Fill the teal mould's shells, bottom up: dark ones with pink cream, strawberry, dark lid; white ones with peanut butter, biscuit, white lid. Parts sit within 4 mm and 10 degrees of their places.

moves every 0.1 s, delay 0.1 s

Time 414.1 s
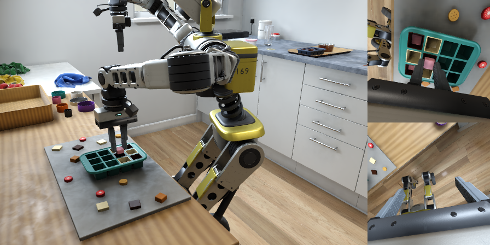C522 R436547568500600500484500599110e467505632 L452603455500600500414500448020e503533407

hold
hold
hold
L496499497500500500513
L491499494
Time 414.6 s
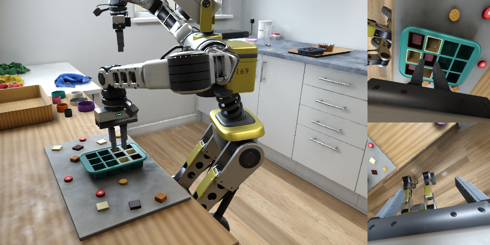C522 R437547568500600500484500599110e467505632 L451602454500600500414500448024e503533407

L481499487
L471500480
L462500474
L458500470
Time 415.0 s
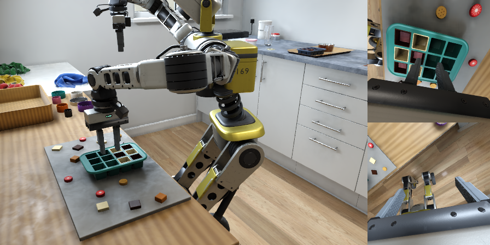C522 R437547568500600500484500599110e467505632 L442602448501600500414500448033e499534408

L456500469
L458501470e477498512
L466505477
L476511484
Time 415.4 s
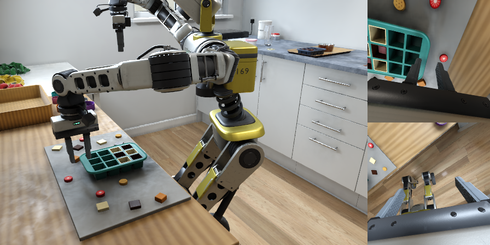C522 R436547568500600500484500599110e467505632 L422603435501600500414501448033e489534413

L488519491
L496522497
L500516500
L500506500
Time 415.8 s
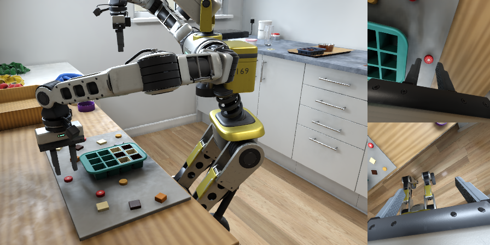C522 R437547567500600500484500599110e467505632 L419610433501600500414501448033e486537414

hold
hold
L500506500
L500511500
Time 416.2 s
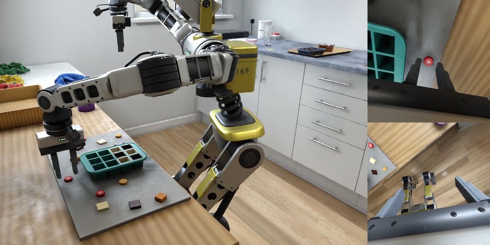C522 R437547568500600500484500599110e467505632 L419612433500600500414500448033e486537414

L501509500
L500504500
hold
hold
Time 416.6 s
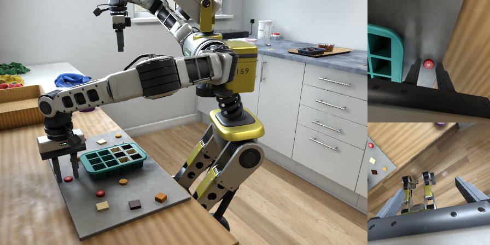C522 R437547568500600500484500599110e467505632 L419614433500600500414500448033e486538415

L500500501500500500486
hold
hold
hold
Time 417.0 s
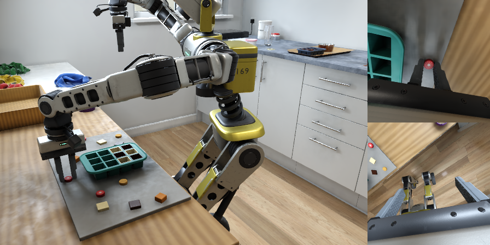C522 R437547568500600500484500599110e467505632 L419614433500600500414500448021e486538415

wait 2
L500491500
L501481500
L505473503
L510472507
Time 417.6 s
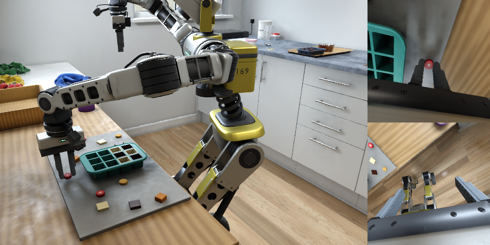C522 R437547568500600500484500599110e467505632 L420609433500600500414500448020e487536414

L519480513
L527490518
L533497522e519495491
L535499525
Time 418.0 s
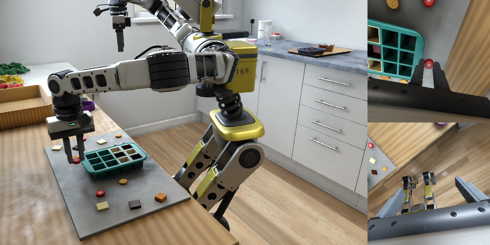C522 R437547567500600500484500599110e467505632 L429602439500600500414500448020e495533410

L537501526
L536502525
L532503522
L527503519
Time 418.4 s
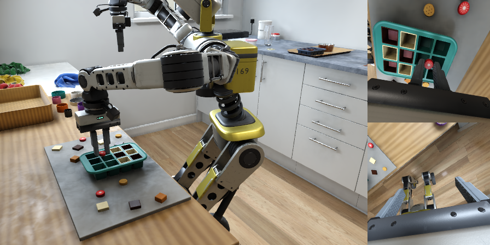C522 R437547567500600500484500599110e467505632 L446602451500600499414500448020e501534407

L519503513
L511503508
L505502504
hold
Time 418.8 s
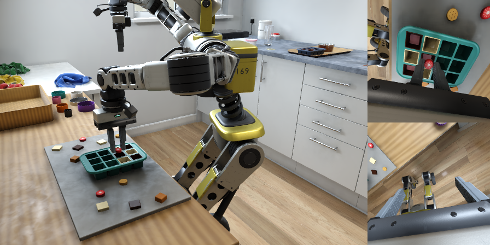C522 R437547568500600500484500599110e467505632 L451604455500600500414500448020e503534406

hold
hold
L500504500
L500508500
L500508499
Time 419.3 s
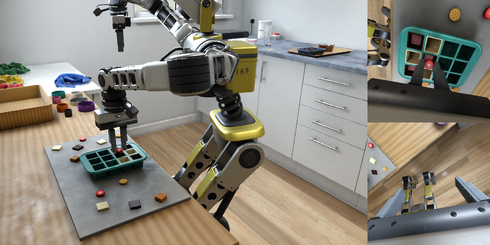C522 R437547568500600500484500599110e467505632 L452605455500600500414500448020e503535406

L500505500500500500513
L500503500
hold
hold
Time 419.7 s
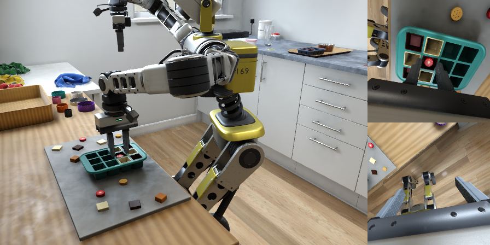C522 R437547568500600500484500599110e467505632 L452607455500600500414500448033e502535406

L500498499
L499493496
L498488490
L497489479e514497496
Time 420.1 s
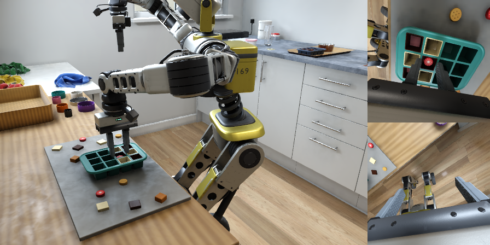C522 R437547568500600500484500599110e467505632 L451605453500600500414500448033e504535406

L496493468e518499495
L495497460
L495500455
L494504453
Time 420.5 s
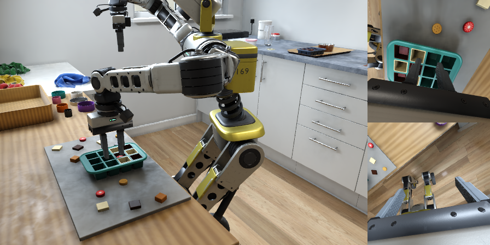C522 R437546567500600500484500599110e467505632 L449602439500600500414500448033e512536404

L494508454
L495513459
L496517466
L497516476
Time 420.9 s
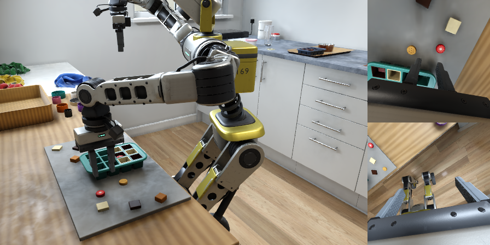C522 R437547567500600500484500599110e467505632 L447606421501600500414501448033e515539403

L498513485
L499507493
hold
hold
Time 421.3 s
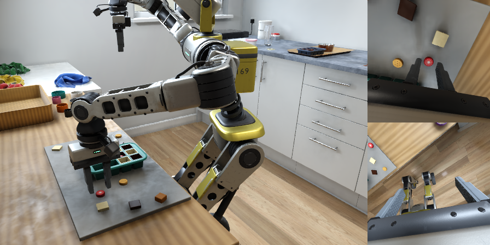C522 R437547568500600500484500599110e467505632 L446611415500600500414500448033e515540403

L500500501
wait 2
L500506501
L500512502
L500510501
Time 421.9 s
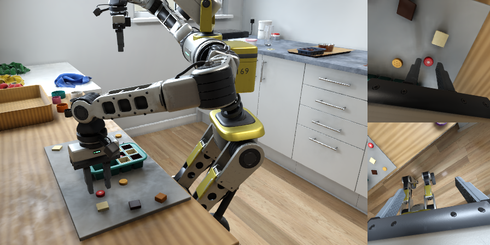C522 R437547568500600500484500599110e467505632 L446612416500600500414500448033e515540403

L500504500
hold
hold
L500500500500500500486
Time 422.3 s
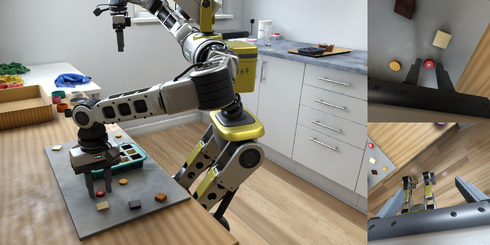C522 R437547567500600500484500599110e467505632 L446614416500600500414500448029e514541403

hold
hold
hold
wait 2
L500491500
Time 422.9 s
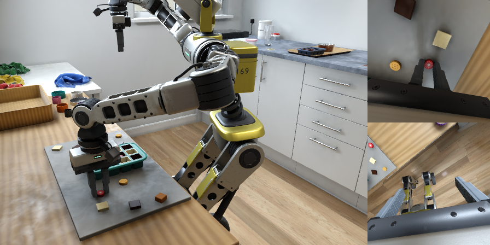C522 R437547568500600500484500599110e467505632 L446614416500600500414500448020e514541403

L501482502
L505476511
L511476522e510495499
L517481535e510495499
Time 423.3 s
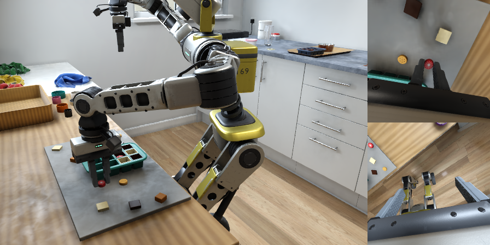C522 R436547567500600500484500599110e467505632 L448605420500600500414500448020e517539402

L522487544e508498499
L524495548e503499500
L524500548
L521503543
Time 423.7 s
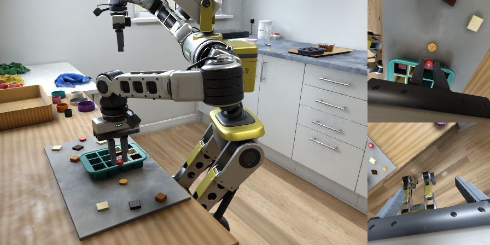C522 R437547568500600500484500599110e467505632 L459602442500600499414500448020e519538402

L518504536
L512504525
L507502515
L503501507
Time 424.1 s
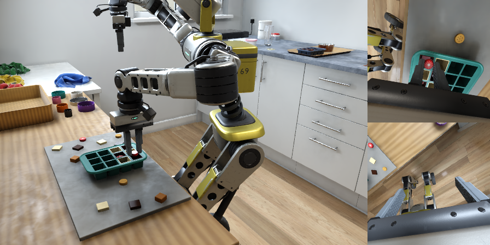C522 R437547568500600500484500599110e467505632 L464604451500600499414500448020e516538403

hold
hold
hold
L500505500
L500508500
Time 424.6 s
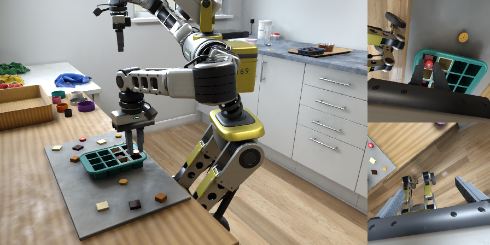C522 R437546568500600500484500599110e467505632 L464604452500600500414500448020e516538403

L500508500
L499505500500500500513
hold
hold
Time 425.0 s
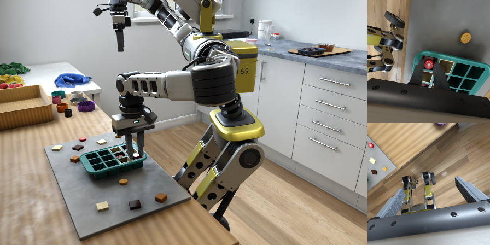C522 R437547568500600500484500599110e467505632 L464607452500600500414500448033e515539403

hold
L500499500
L497493503500502500500
L491488507500505500500
L481489515500508500500
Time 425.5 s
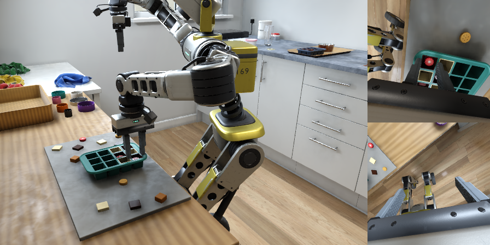C522 R437546567500600500484500599110e467505632 L463605452500600500413500450033e513537403

L471493523500509500500e459483513
L462497531500510500500
L458499535500510500500
L457500536500510500500
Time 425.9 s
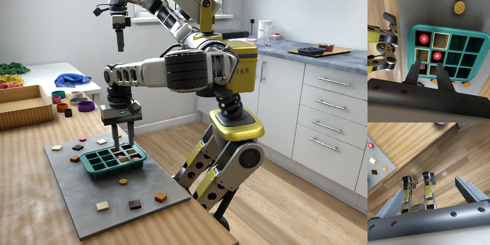C522 R437546568500600500484500599110e467505632 L450602463501600499407500463033e492531412

L456500536500510501500
L456500536501510501500
L456501535501510500500e460499538
L456504535500510500500
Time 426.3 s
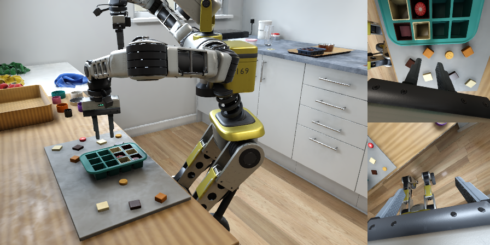C522 R437547568500600500484500599110e467505632 L432602479501600500403501477033e473530427

L457508535500510501500
L462513530500509501500
L469516524500509501500
L478516517500508501500
